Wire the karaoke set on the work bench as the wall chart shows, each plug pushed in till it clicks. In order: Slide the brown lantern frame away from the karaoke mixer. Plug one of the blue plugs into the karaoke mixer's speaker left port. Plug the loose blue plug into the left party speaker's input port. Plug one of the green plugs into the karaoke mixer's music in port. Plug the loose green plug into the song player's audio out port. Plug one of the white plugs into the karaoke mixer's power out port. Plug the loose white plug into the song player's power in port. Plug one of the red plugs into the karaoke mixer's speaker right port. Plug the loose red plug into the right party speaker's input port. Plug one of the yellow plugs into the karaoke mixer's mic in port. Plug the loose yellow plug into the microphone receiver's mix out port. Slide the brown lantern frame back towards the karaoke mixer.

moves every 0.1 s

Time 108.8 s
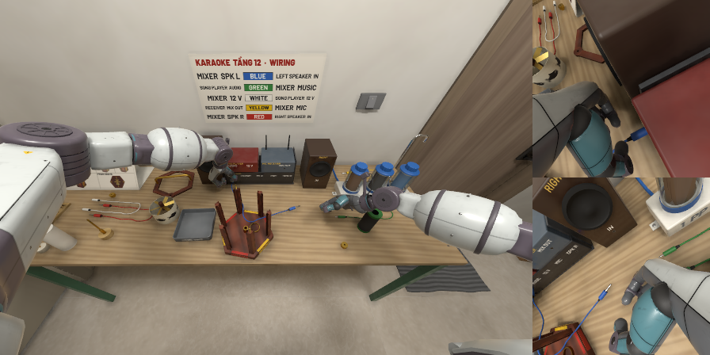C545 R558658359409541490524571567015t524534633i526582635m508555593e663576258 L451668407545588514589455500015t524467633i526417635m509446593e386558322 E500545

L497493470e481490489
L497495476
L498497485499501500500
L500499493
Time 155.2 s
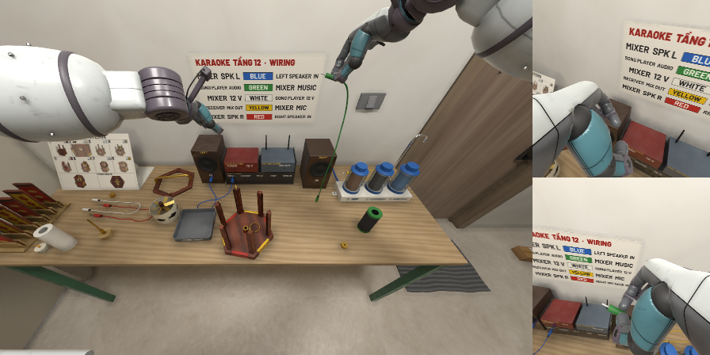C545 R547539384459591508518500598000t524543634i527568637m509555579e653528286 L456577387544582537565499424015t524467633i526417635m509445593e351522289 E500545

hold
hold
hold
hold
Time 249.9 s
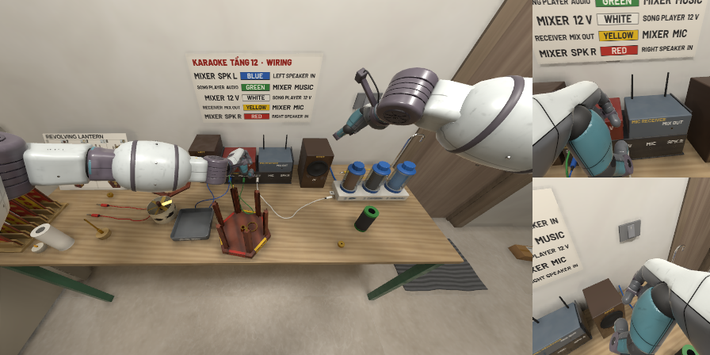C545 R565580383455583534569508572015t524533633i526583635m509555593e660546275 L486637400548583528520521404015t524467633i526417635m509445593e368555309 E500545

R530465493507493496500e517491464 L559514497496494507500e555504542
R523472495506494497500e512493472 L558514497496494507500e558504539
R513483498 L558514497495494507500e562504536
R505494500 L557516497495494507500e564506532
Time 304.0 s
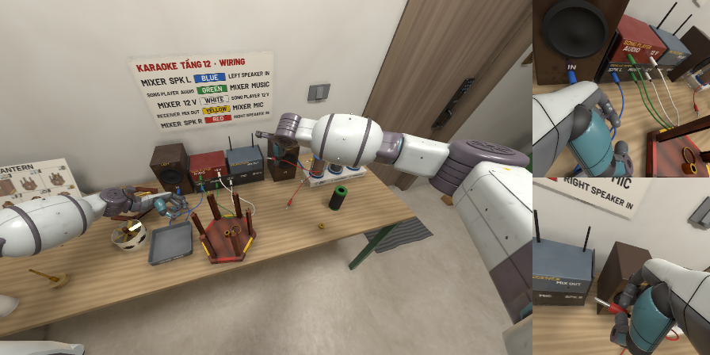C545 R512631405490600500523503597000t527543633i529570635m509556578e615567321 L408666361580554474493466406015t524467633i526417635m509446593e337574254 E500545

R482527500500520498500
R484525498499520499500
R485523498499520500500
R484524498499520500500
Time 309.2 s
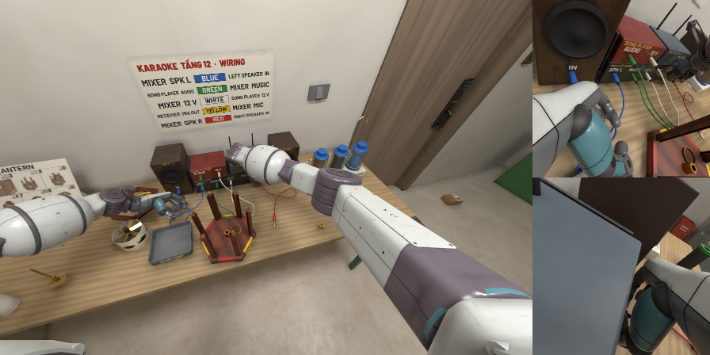C545 R490676417492600504597507523000t526543633i529570635m509556578e548595329 L407666361580554474493466406015t524467633i526417635m509446593e337574255 E500545

R497500512
R496499513
R496500514
R496500513
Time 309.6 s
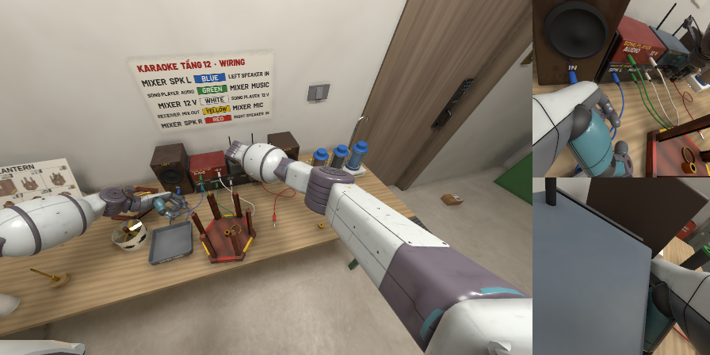C545 R489676420492600504597507522000t525543633i529570635m509556578e543594330 L407666362580554474493466406015t524467633i526417635m509446593e337574255 E500545

R497500510
Rt502514493i501486492
hold
hold
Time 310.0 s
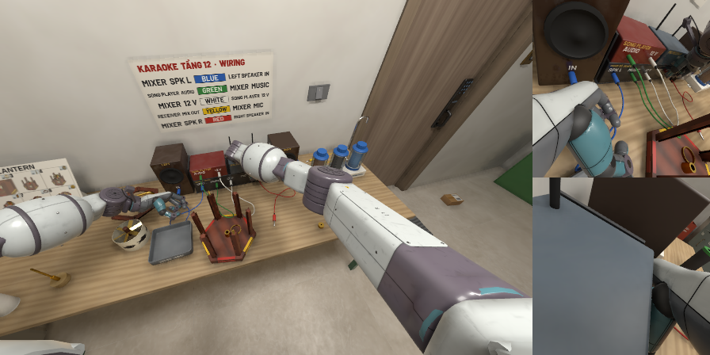C545 R489676421492600505597507522000t522543632i528570635m509556578e541593330 L407666362580554474493466406015t524467633i526417635m509446593e337574255 E500545

hold
R498500507
R497500509
hold
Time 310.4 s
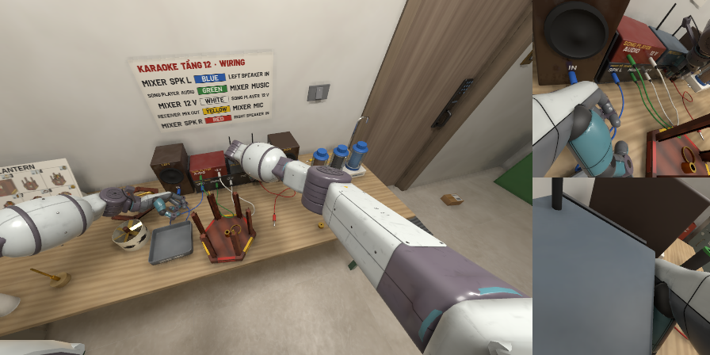C545 R489676422492600505597507522000t520543632i528570635m509556578e541593330 L407666362580554474493466406015t524467633i526417635m509446593e337574256 E500545

R498500508499499500500
R498501507
hold
hold
R497501508
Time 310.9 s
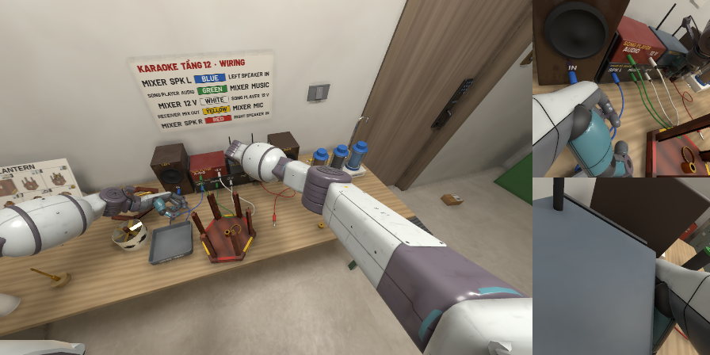C545 R489676422492600505597507523000t520543632i528570635m509556578e541593330 L407666362580554474493466406015t524467633i526417635m509446593e337574256 E500545

R497500509
R497500509
hold
hold
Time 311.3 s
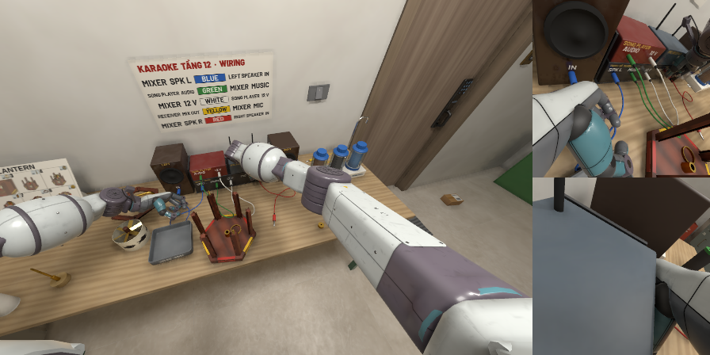C545 R489676423491599506597507523000t520543632i528570635m509556578e540593330 L407666362580554474493466406015t524467633i526417635m509446593e337574256 E500545

hold
R498500506t506510496i502489494
R499500504499500500500t505508497i501491495
R499500502t505506497i501493496
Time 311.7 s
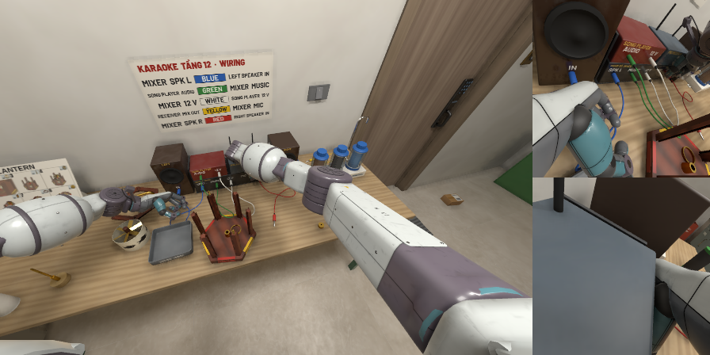C545 R489676422491599506597507523000t520543632i528570635m509556578e542594330 L407666362580554474493466406015t524467633i526417635m509446593e337574255 E500545

R499500500499500500500t505505498i501494497
R500500498t505504498i501495497
R500500497t504503499i501496498
Rt502503499
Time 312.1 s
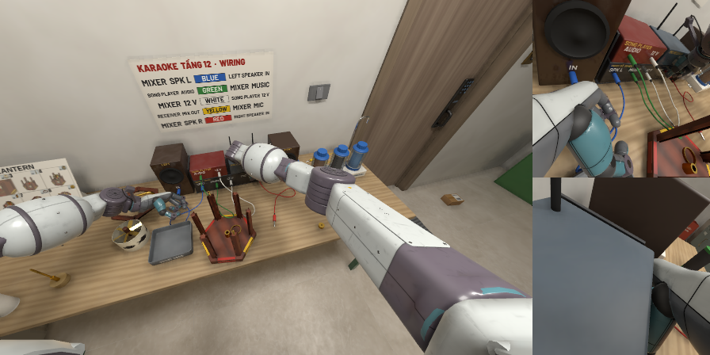C545 R489676421491599506597507523001t523542632i527570635m509556578e544594329 L407666361580554474493466406015t524467633i526417635m509446593e337574255 E500545

R499500499500500500500i500497498
Rt501503499
hold
Ri501497499m500499501
Rt500501500i500498500
Rt499500500i500499500m500501500
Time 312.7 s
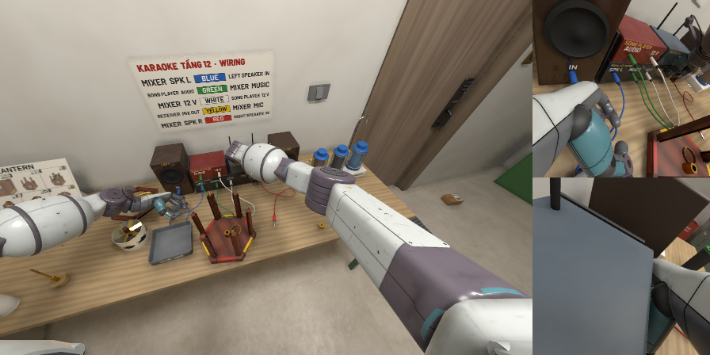C545 R489676421491599506597507523002t523541633i527571635m509556579e544594329 L407666361580554474493466406015t524467633i526417635m509446593e337574255 E500545

Rt500499500i500501500m500501499
hold
Rt500499500i500501500
Rt500498500i500501500
Rt500494501i499506500m500500501
Rt501491500i498512499m500499506
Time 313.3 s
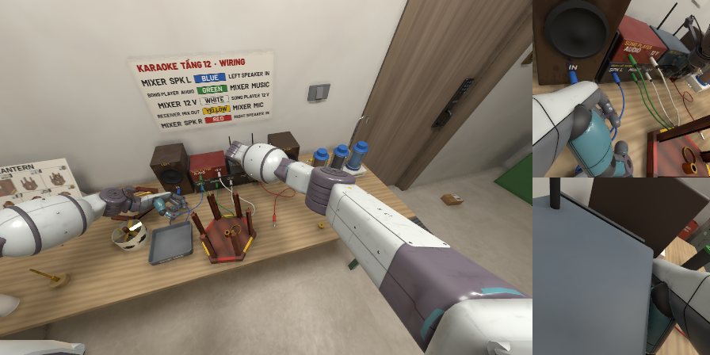C545 R489676420491599506597507523009t523537633i527576635m509556579e544594329 L407666361580554474493466406015t524467633i526417635m509446593e337574255 E500545

Rt501494501i498510500m500497509
Rt501498500i499505500m500498509
Rm500499508
Ri500499500m500501506
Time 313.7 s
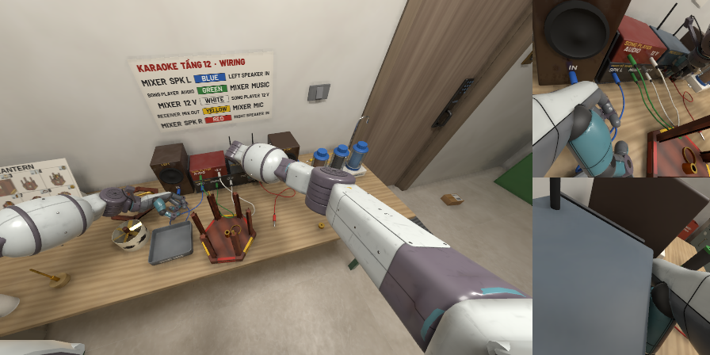C545 R489676421491599506597507523015t524534633i526583635m509554590e544594329 L407666361580554474493466406015t524467633i526417635m509446593e337574255 E500545

hold
hold
R501495498m500500501
R503487496e511494504
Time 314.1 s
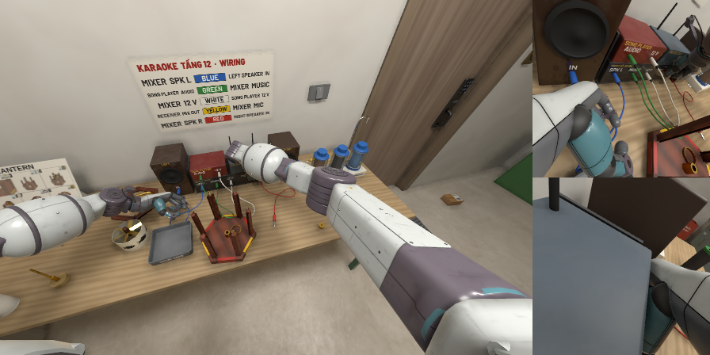C545 R489675420491599506597507523015t524534633i526583635m509555593e544594329 L407666361580554474493466406015t524467633i526417635m509446593e337574255 E500545

R505481489e522494504
R508480479499500500500e531498502
R510487468e536505499
R511491464e537507496
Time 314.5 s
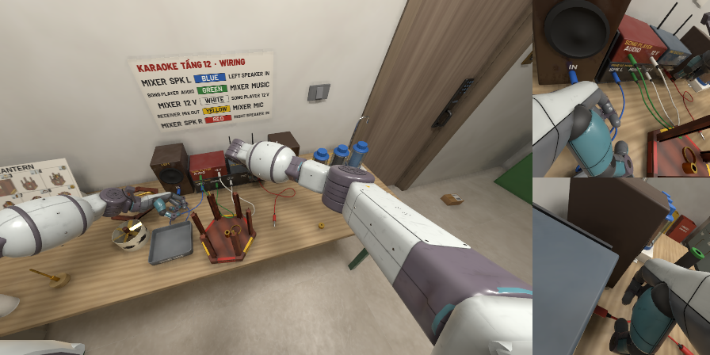C545 R492668411491599507597507523015t524534633i526583635m509554593e556593330 L407666361580554474493466406015t524467633i526417635m509446593e337574255 E500545

R510493467e531506495
R508495473e523505496
R505497482
hold
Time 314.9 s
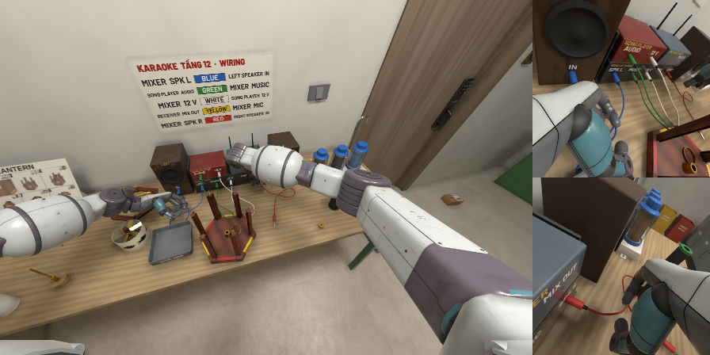C545 R495666402491599507597507523015t524534633i526583635m509554593e567595328 L407666361580554474493466406015t524467633i526417635m509446593e337574255 E500545

R500500498
hold
hold
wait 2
R501500499500496500500
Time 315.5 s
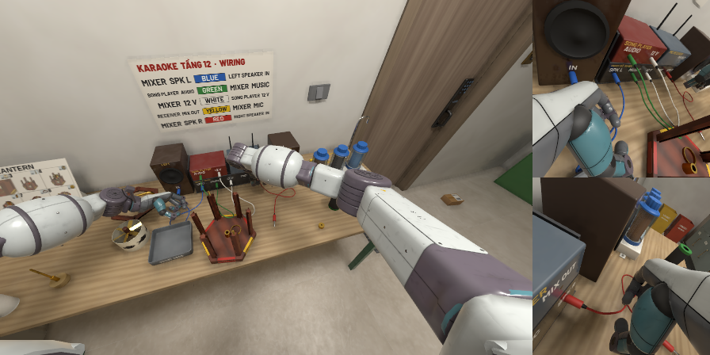C545 R495666401491599506597507523015t524534633i526583635m509554593e567595328 L407666361580554474493466406015t524467633i526417635m509446593e337574255 E500545

R502500498501491500500
R503499497501486500500
R504499496502483500500
R505499496502481501500
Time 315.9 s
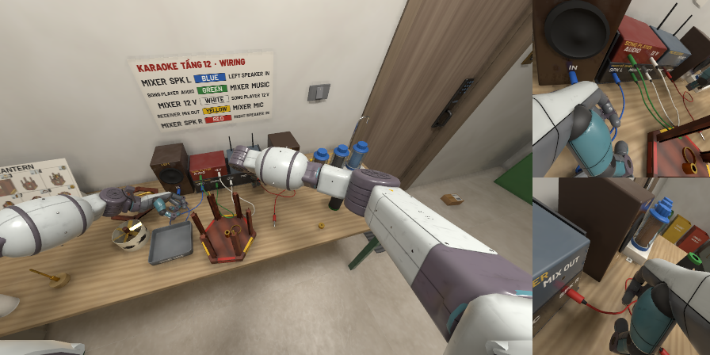C545 R496666400490599506592507539015t524534633i526583635m509554593e573595327 L407666361580554474493466406015t524467633i526417635m509446593e337574255 E500545

R505499496502480501500e530492497
R505499496501480501500e529491497
R504498496501480501500e529491496
R505499496501480501500e529493495
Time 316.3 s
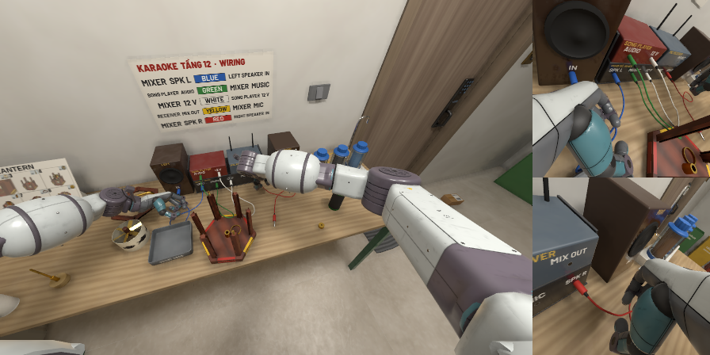C545 R498665399488599505577506563015t524534633i526583635m509554593e584591326 L407666361580554474493466406015t524467633i526417635m509446593e337574255 E500545

R505499496502479502500e529492494
R505499496502480502500
R504498497502480502500
R504498497501480501500
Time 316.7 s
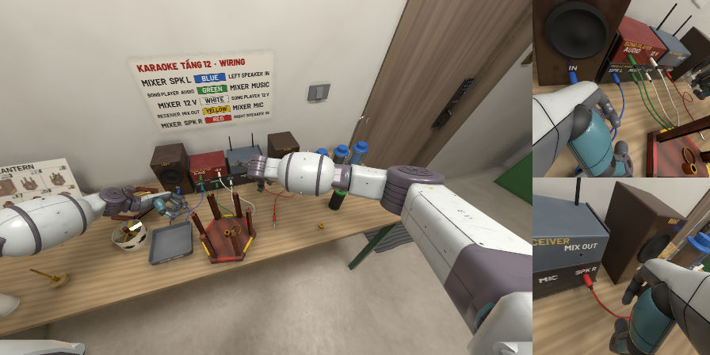C545 R499665397486599504556505583015t524534633i526583635m509554593e595589324 L407666362580554474493466406015t524467633i526417635m509446593e337574255 E500545

R505499496501480501500
R504498496502480502500e526490493
R505499496502480502500e525489493
R505498497501480502500
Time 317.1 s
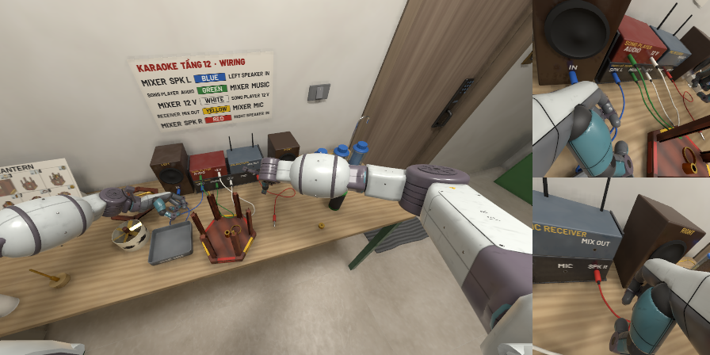C545 R501664395485599502530503595015t524534633i526583635m509554593e604585321 L407666361580554474493466406015t524467633i526417635m509446593e337574255 E500545

R505498497501480502500
R504498497501479502500
R505500496501479502500
R504498497500480502500e517487494
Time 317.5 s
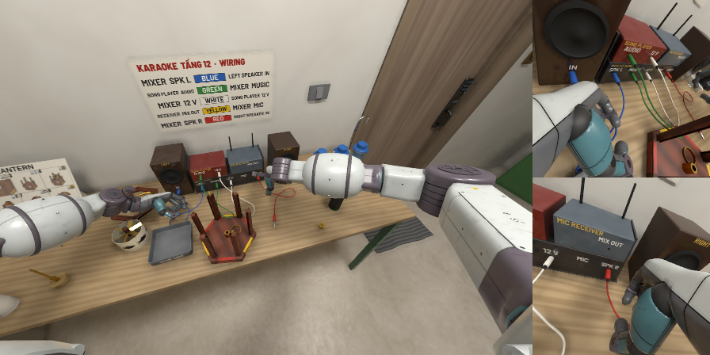C545 R502664394484599499502501600015t524534633i526583635m509554593e613582318 L407666361580554474493466406015t524467633i526417635m509446593e337574255 E500545

R505499497500480502500e515485496
R504498498500480502500
R505500497499480502500
R504498497499480502500
